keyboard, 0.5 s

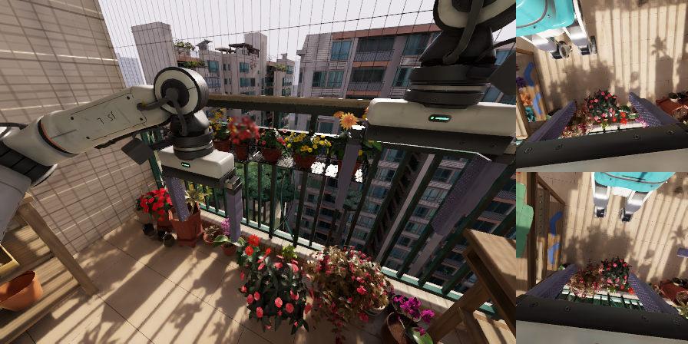R 209 189 216, 0 100 0, -91 0 41, 128. L -108 275 274, 0 100 -1, -91 0 40, 128. Base. Head 24 28. Camera 1378, 0 47 88, 100 0 0

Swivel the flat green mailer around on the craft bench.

L> d1 B 99 -16 -18.7
